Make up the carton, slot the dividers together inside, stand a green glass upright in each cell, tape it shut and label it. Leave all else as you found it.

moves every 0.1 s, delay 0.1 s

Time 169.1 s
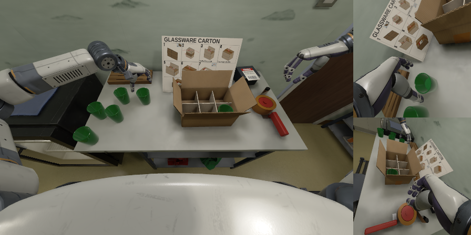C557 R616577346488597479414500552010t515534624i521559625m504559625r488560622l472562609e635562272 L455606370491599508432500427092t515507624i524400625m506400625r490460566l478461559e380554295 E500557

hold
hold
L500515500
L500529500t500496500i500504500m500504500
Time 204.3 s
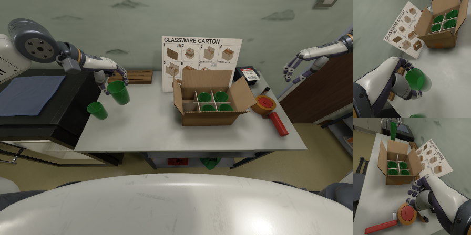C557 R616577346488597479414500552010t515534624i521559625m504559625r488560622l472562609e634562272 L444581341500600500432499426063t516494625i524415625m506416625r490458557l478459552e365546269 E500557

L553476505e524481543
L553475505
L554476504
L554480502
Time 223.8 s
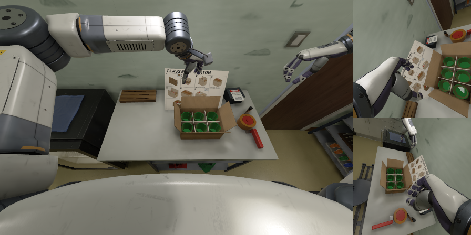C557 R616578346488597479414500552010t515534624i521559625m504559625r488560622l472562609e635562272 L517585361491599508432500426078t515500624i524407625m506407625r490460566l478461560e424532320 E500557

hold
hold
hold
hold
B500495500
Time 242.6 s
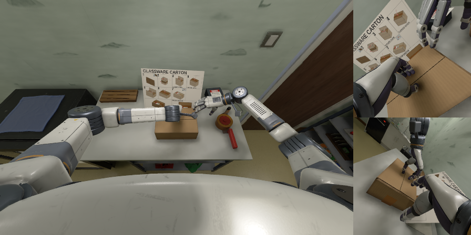C557 R544648356468594509405468501094t515491624i521597627m504604625r487604622l472602603e612600280 L504657352501600500486501401031t516474623i521429624m504427624r488424622l472422609e420593308 E500557

R544483472512501492500t500508502i500499500m500499500r500495500l500496503 Lt499505501
R544483472512501491500t500504500i500499499m500495500r500495500l500499501
R543483473512501491500i500498499r500496500l500497501 Lm500499501
R544484473512501491500i500498499m500495500r500496500l500496502e532452460 Lt500505501
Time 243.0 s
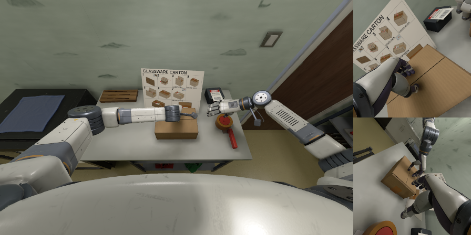C557 R563640345480595526402480498088t515497626i521598626m504602625r487598622l472599605e628590263 L504657352501600500486501401033t515475623i521429625m504426625r488424622l472422609e420593309 E500557

R544484473511501491500t500501499i500496500m500495500r500496500
R541489475510501492500t500503500i500495500m500495500r500495500l500497501
R535497478510501493500t500504500i500495500m500495500r500496500l500497501
R528509483508501494500t500505500i500495500m500495500r500495500l500497501
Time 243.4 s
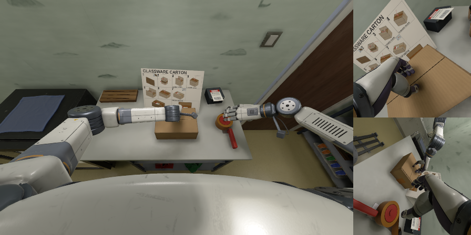C557 R580634334492591541400493498081t515499624i521594625m504595625r488593622l472594607e640568247 L504657352501600501486501401034t515476624i521427625m504426625r488424622l472422609e419593309 E500557

R523519487506500495500t500505500i500495500m500495500r500495500l500496501
R516532492504500497500t500504500i500495500m500495500r500495500l500495501
R508545497t500505500i500495500m500494500r500495500l500494501
R502554500t500509500i500495500m500495500r500495500l500494500
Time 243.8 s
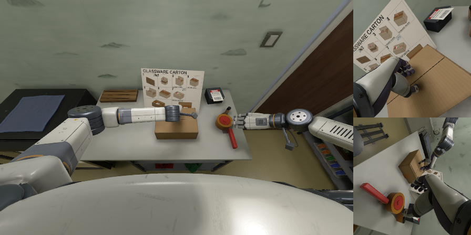C557 R590640328499587550400500498069t515504625i521588625m504589625r488587622l472589609e642557243 L504657352501600501486501401035t516477624i521427625m504426625r488424622l472422609e420593309 E500557

R499556500t500504500i500495500m500495500r500495500l500496500
R499542500t500504500i500495500m500495500
R499521500t499500500i500499500m500499500
Rt500506500i500497500m500499500
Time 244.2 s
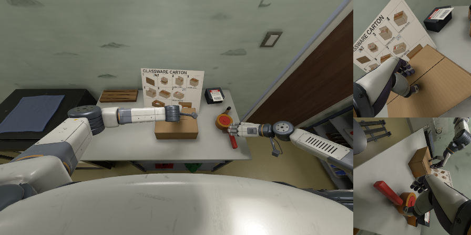C557 R591661328499586550400500498057t515510625i521582625m504582625r488582622l472583609e638575242 L504657352501600501486501401035t515477624i521427625m504426625r488424622l472422609e419593309 E500557

Rt500499500i500499500
Rt500506500i500496500m500497500
R500502501t500500499i501500500m500499500r500497500l500497500
R500512501t500506500i500498500m500499500
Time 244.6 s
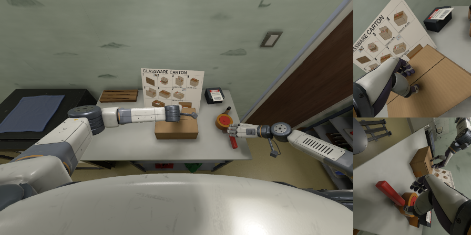C557 R591662328499586550400500498051t515514625i521579625m504581625r488581622l472583609e638576243 L504657352501600501486501401035t516477624i521427625m504426625r488424622l472422609e420593309 E500557

R500523500i500496500m500495500r500495500l500495500e494516503
R500529500t500504500i500497500m500498500
R500529501t500508499i500495500m500496500r500495500l500495500
R499529500t500500499i500499500m500499500r500496500
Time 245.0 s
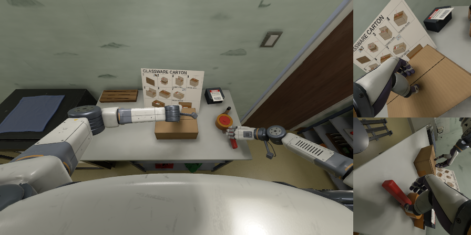C557 R591671328499586550400500498043t515518624i521576625m504577625r488576622l472578609e636582243 L504657352501600501486501401035t515477624i521427625m504426625r488424622l472422609e420593309 E500557

R499526500t500505499i500496499m500497499
R500517500t500500501i500498500m500496500
Rt500505500i500497500m500498500
Rt501510498i500495499m500498499
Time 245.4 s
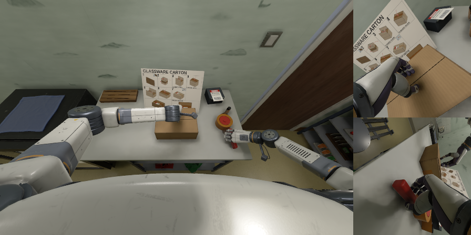C557 R590680328499586550400500498036t515522624i521572625m504574625r488573622l472575609e632590243 L504657352501600501486501401035t516477624i521427625m504426625r488424622l472422609e420593309 E500557

Rt500502500i500499500m500499500r500495500l500495500
Rt500505499i500498500m500498500
Rt500509499i500496500m500496500
Rt501514497i500492499m500495499r500497500l500497500
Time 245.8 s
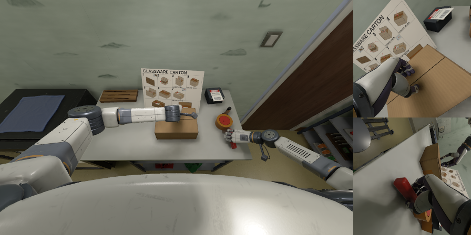C557 R591680328499586550400500498028t516528623i521569625m504572625r488568622l472570609e632590243 L504657352501600501486501401035t516477624i521427625m504426625r488424622l472422609e420593309 E500557

hold
Rt500510497i500492498m500495499r500496500l500496500
R500497502i499491498r500496500l500496500
R500484504t500510497m500496500r500497499
